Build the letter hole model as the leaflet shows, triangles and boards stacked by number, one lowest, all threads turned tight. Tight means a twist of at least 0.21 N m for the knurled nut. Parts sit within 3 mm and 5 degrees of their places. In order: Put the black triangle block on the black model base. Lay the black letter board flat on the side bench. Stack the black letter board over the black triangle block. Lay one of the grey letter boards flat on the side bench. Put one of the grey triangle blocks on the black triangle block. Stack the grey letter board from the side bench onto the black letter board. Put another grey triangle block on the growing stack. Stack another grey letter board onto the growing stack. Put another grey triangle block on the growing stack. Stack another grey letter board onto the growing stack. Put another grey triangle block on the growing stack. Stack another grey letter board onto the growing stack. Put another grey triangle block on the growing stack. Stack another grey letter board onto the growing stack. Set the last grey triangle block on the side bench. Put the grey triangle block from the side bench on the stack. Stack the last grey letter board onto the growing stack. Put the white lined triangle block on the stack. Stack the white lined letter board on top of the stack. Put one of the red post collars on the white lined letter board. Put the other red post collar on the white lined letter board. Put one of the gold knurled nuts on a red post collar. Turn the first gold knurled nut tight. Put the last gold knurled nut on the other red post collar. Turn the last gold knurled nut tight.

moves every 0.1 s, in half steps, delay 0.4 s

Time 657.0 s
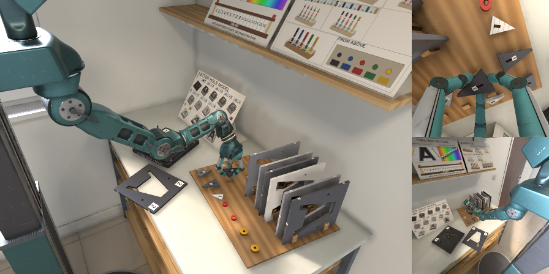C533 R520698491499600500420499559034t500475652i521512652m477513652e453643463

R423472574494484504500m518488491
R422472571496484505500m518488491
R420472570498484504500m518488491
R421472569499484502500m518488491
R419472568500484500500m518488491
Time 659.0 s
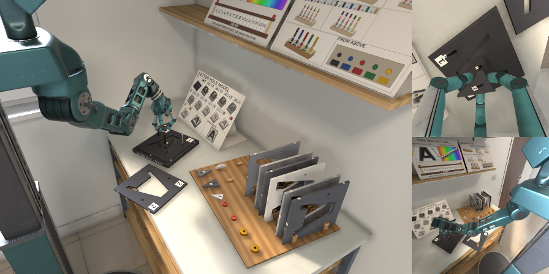C533 R446681553502600501401501512034t500475652i521512652m477513652e415640491

R503544499501498503500m517487491
R503544499501500503500m517487491
R503532499m517487491
R501522498m517487491
R500514500m517487491
R500512500m517487491
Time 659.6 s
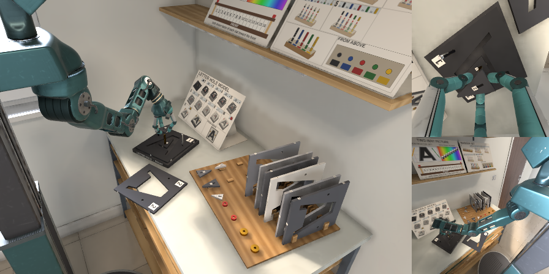C533 R446688553500600502401500511034t500475652i521512652m477513652e415641490

R500510500m517487491
R500508500m517487491
R500502500m517487491
Rm517487491
Rm517487491
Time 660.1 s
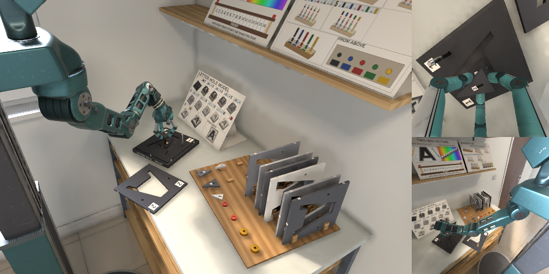C533 R446692553500600503401500512034t500475652i521512652m477513652e415642489

R500502500m517486491
R500514500m517486491
R500526500m517486491
R500530500m517486491
R500530500m517486491
R500532500m517486491
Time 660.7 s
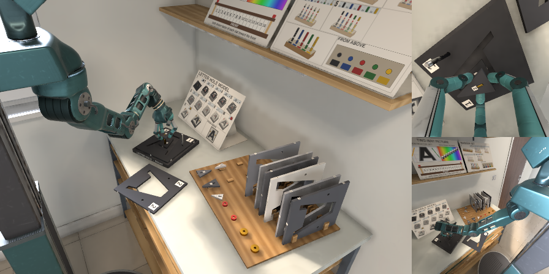C533 R446694553500600503401500512034t500475652i521512652m477513652e415642489

R500532500m517486491
R500524500m517486491
R500516500m517486491
R500508500m517486491
R498506499m517486491
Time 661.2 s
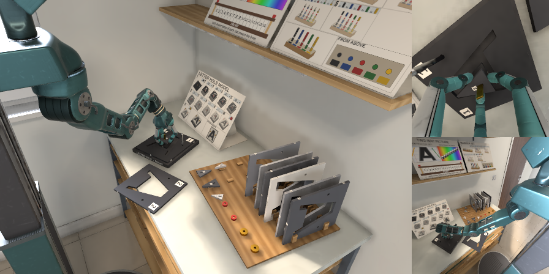C533 R446701553500600502401500512034t500475652i521512652m477513652e415642489

Rm517486491
Rm517486491
Rt500511496i487492494m513489493
Rt500504499i495497498m505496498
Rt500499500i501500500m499500500
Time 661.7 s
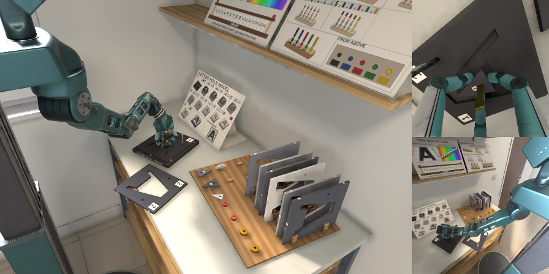C533 R446705553500600503401500512034t500475652i521512652m477513652e415642489

Rt500499500
Rt500498500i502501500m499501500
Rt500498500i502501500m498501500
Rt500496500i506504501m496502500
Rt500495500i508505501m496502500
Ri509505501m498501500
Ri510506502
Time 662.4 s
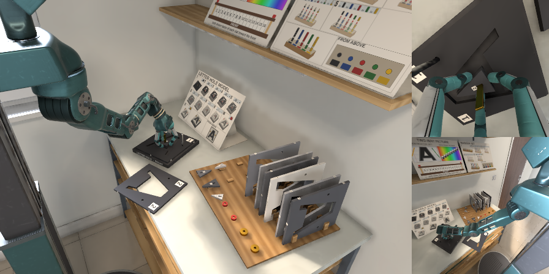C533 R446705553500600503401500512038t500473652i522513652m475514652e415642489

Ri510506502
Ri510506502
R498502495i511506503
R498494495i511506503
R498482495i511507503
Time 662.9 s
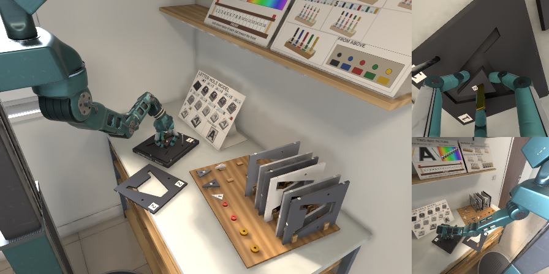C533 R446705554500600503401500511046t500467652i524514651m472516652e415642490

R498462495
R499444497i507504502
R500436500i497498500
R500436500i493496499
R500436500
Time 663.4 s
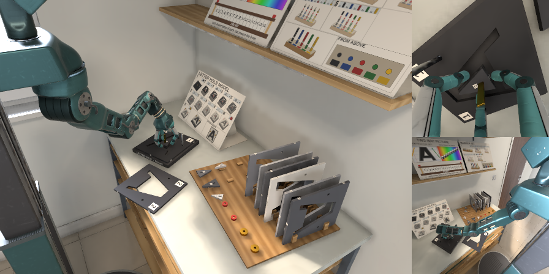C533 R446703553500600503401500512051t500467652i530518653m472516652e415642489

R500438500i495497499
R500462500
hold
R500500500
R500500500
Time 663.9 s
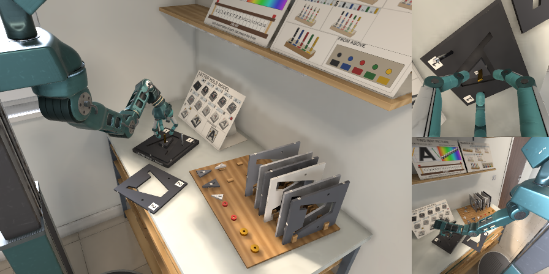C533 R446687553500600503401500512051t500467652i530518653m472516652e415641490

R501498503t500502500i497498499m502499500
R502484510505500498500t500504500i495497499m504498500
R505466519510500498500i496497500
R506452526514500497500t500504500i496498500m504498500
R505448528514500497500t500504500i497498500m504498500
R506456522512500497500t500504500
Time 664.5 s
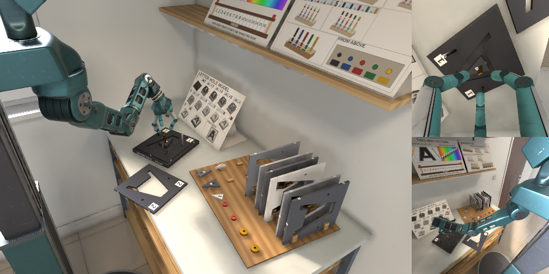C533 R446682554500600503401500512047t500468652i527515652m473516652e416640491

R504468517510500498500t500502500i497498499m503498499
R503484508t500506498i491495497m509495497
R501494503t500501500i498499500m502499500
Rt500506498i493496497m507496497
Rt500498501i505503502m496502502
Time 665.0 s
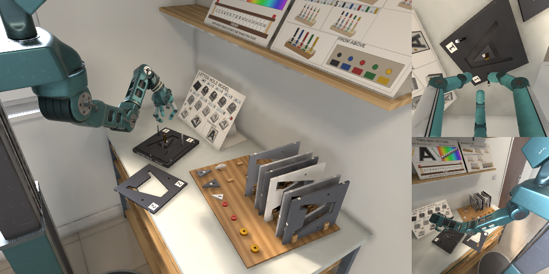C533 R447671560503599514401501512035t500474652i522513652m478513652e416637493

B499500500
B490500500
Ri502501501 B476500500
B463500500
B459500500
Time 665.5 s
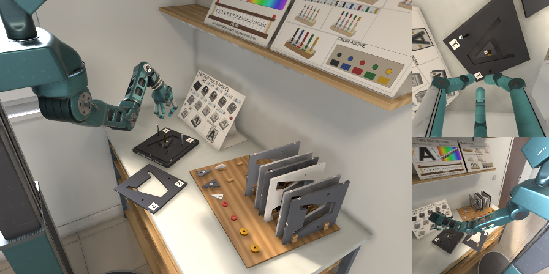C533 R448668561503599516401501512022t500479651i516509650m484509650e416636494

B465500500
B481500500
hold
hold
hold
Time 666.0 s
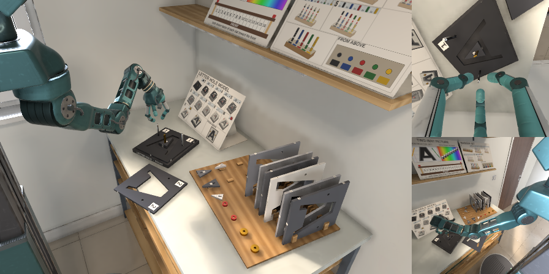C533 R436669555503599516401501512032t500476652i521512653m479512653e404636487

hold
R489492495503500499500
hold
hold
hold
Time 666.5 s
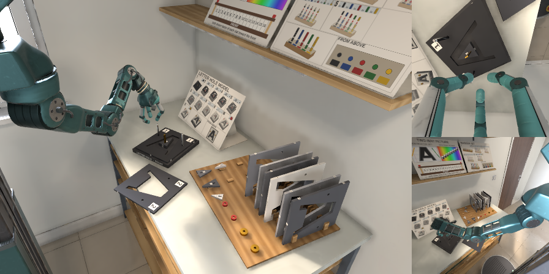C533 R433669553502599515401501512032t500476652i521512653m479512653e400636485

hold
R493510501507514499500
R484522502516532498500
R479536504527550498500
R478546506534562497500
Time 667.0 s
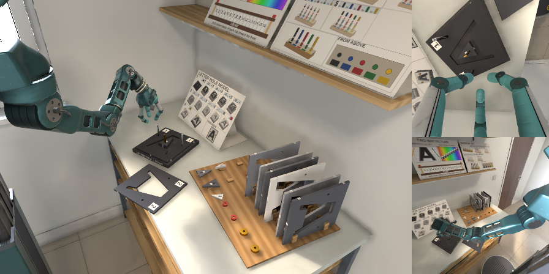C533 R432668552503599517401501512032t500476652i521512653m479512653e400636485

R480550502535564495500
R480548500536562491500
R477542497537560490500
R477538492538558488500
R476536490540556489500
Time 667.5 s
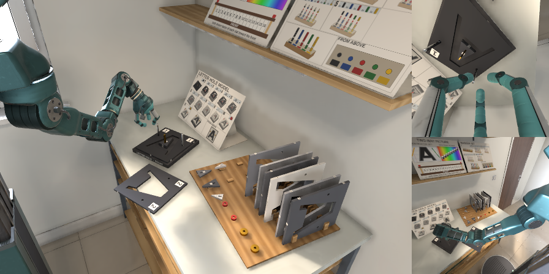C533 R428677554515593534413496549032t500476652i521512653m479512653e394643480

R476536485540552489500
R474532480539550486500
R473526478539548484500
R471524470542546483500
R471522466542546483500
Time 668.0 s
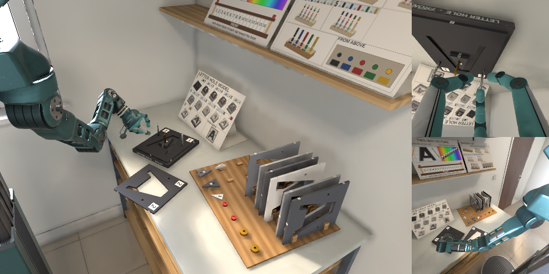C533 R423687552546575548449478583032t500476652i521512653m479512653e386650473

R469520456541546485500
R466518451542544483500
R465516444542544483500
R463514439542544483500
R462512432545542482500
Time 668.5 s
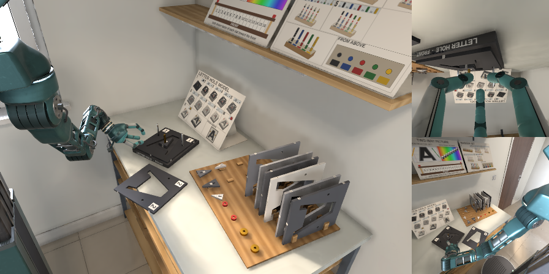C533 R417693546573551546478454586032t500476652i521512653m479512653e379653469

R461512427547542481500
R461514423547540481500
R464520422547540481500
R468532417551538482500
R471544414549536486500
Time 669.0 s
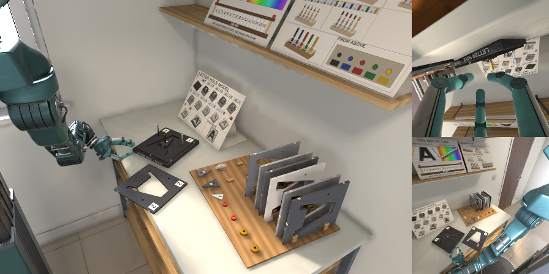C533 R408697529594523526500425566032t500476652i521512653m479512653e372655464

R478550419545532491500
R484546430540526493500
R490536446531520494500
R494526463521516496500
R497514481512508498500
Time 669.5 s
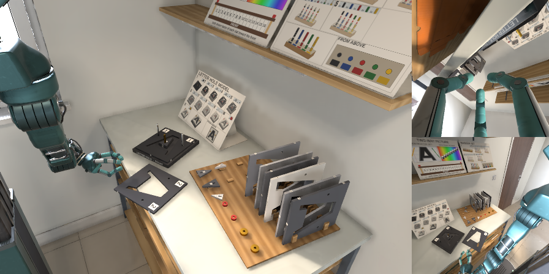C533 R398705504600501494502402522032t500476652i521512653m479512653e366658458

hold
hold
hold
R528500495501502503500
R555500488
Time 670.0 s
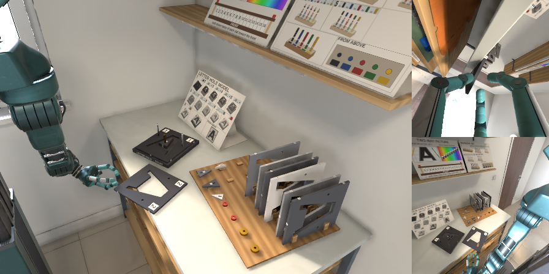C533 R396712493598500480500400500032t500476652i521512653m479512653e366659456

R557500487500500500500
R541500491
R526500494
R519500497
R516500498
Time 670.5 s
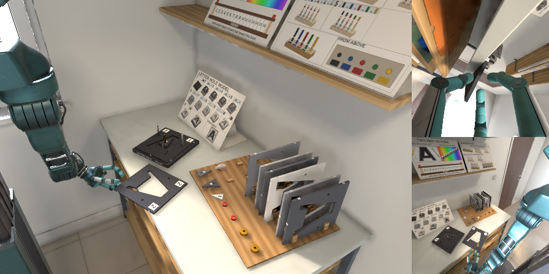C533 R403712492598501479501400500032t500476652i521512653m479512653e370662452

R515500495
R510500496
hold
hold
hold
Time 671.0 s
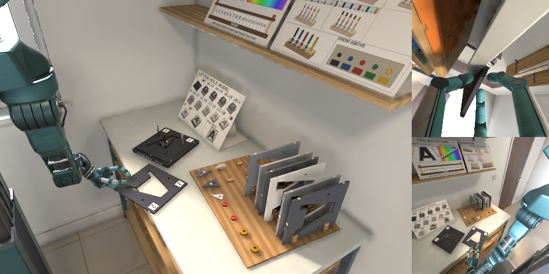C533 R410712491598501479501400500032t500476652i521512653m479512653e375665447

hold
Rt500502500i497499500m503498500
Rt500504500i496497500m505497500
Ri495497500
Rt500504501i495497500m505497500
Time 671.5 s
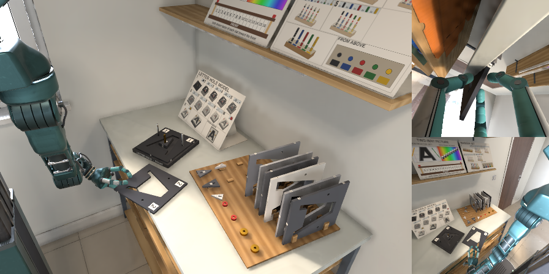C533 R411712490598501479501400500032t500476652i521512653m479512653e375665447

Rt500504501i495497500m505497500
Rt500505500i495497500m505497500
Rt500506500i495497500m505497500
Rt500506500i495497500m505497500
Rt500500499i495497500m501499500
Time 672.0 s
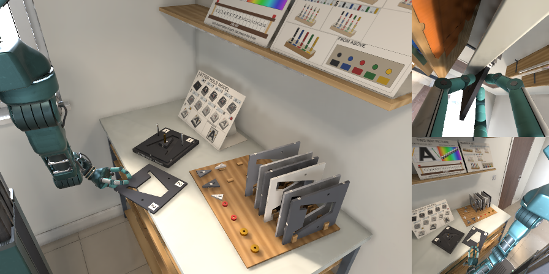C533 R411712490598501479501400500020t500481653i515509653m485509653e375665447

Rt500500499i494497499
Ri493496499m500500499
Rt500516493i484491489m517490489
Rt500528484i470483474m531482475
Rt500536475i462478459m537478464
Ri465479463m533481468
